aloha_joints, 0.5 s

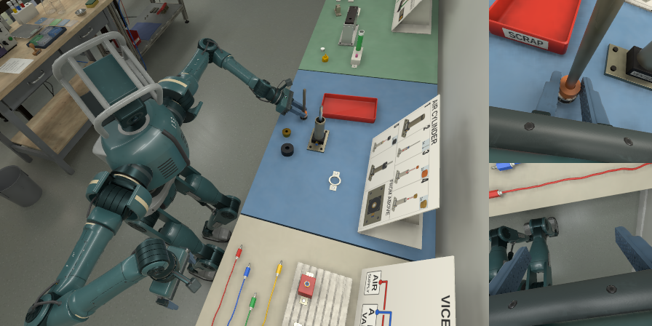R joints 155 87 -129 125 -73 109 -140, 303 -373 1045, 0 0 -100, 0 -100 0, 110. L joints 102 95 -124 117 -152 29 64, 480 450 900, 82 5 -57, 6 -100 1, 26. Torso joints 354. Base. Camera 630 -493 1844, -28 53 -80, 95 29 -14
[1.783, 1.656, -2.156, 2.044, -2.657, 0.513, 1.123, 0.23, 2.697, 1.525, -2.259, 2.185, -1.273, 1.900, -2.449, 1.00, 0.354, 0.000, 0.000, 0.000]

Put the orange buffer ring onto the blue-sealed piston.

[1.805, 1.707, -1.991, 2.094, -2.373, 0.623, 0.864, 0.00, 2.697, 1.525, -2.259, 2.185, -1.273, 1.900, -2.449, 1.00, 0.354, 0.000, 0.000, 0.000]
